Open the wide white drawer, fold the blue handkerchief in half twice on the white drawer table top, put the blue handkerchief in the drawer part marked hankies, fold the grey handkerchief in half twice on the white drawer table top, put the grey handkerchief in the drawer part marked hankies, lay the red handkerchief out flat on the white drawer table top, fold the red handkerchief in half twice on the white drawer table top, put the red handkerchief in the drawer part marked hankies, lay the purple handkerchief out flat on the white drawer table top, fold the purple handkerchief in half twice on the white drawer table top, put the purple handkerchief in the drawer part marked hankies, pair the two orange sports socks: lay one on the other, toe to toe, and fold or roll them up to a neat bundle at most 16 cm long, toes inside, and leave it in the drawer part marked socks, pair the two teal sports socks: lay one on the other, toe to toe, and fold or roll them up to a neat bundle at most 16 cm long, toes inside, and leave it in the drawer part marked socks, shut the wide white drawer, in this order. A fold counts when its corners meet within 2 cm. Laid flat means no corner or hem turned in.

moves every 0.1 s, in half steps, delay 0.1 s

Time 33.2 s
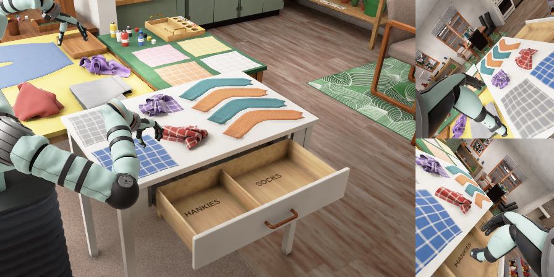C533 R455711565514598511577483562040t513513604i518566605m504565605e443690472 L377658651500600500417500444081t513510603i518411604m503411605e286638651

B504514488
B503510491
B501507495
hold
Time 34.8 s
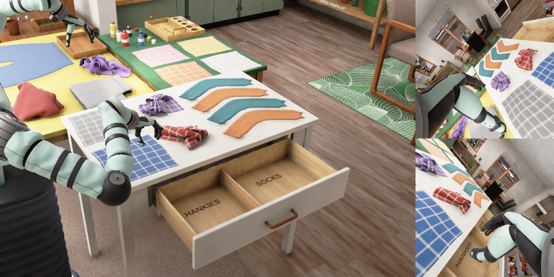C533 R454712568513599510580484558040t513513604i518566605m504565605e439690476 L384663653500600500415500447071t513502605i518420606m504419605e295642663

R507510513496502503500 L562572466t500489500i500511500m500512500
R505510512496502504500 L560572465501498498500t500493500i500506500m500507500
R504512511497502505500 L556570468t500491500i500504500
R505514512498502504500 L555568470t500499500m500502500
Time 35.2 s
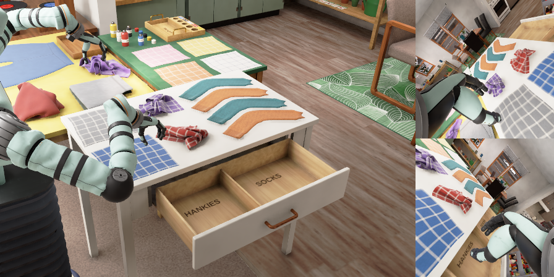C533 R457714571510599507581487558040t513513604i518566605m504565605e439690480 L397677648499600500415499447049t513492605i518431606m504431605e308649665

R507514513498502504500 L553568470t500498500i500502500
R507516513498502504500 L552566472t501487498i500510499m500506499
R505518512498502504500 L549566473t500499500i500502500m500502500
R505520512498502504500 L546566474t500493499i500505499m500504499
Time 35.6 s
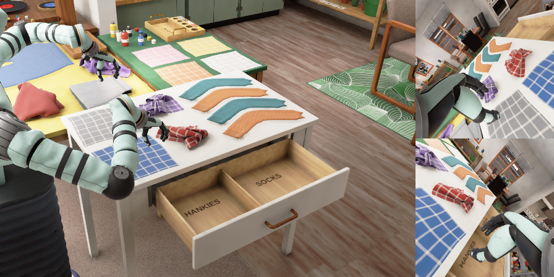C533 R459717574507600505582491557040t513513604i518566605m504565605e439692483 L409692642499600500415500447040t513486604i518434605m504433605e322659665

R507520513496502503500 L543564477t499505500i500497500m500499500
R507522513496500503500 L540562478
R507522513498500504500 L539562479500498500500
R508522511498502504500 L537562480
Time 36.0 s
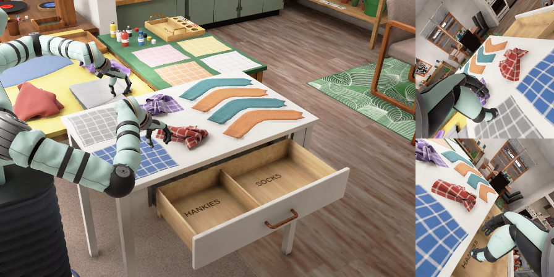C533 R461722577505600503583495556040t513513604i518566605m504565605e439693487 L420706637500600500415500447037t513485604i518436605m504435605e333669662

R508524511498502504500 L534560481
R507524513498502504500 L533560483
R506524514498502504500 L529560486
R509526513 L527560487
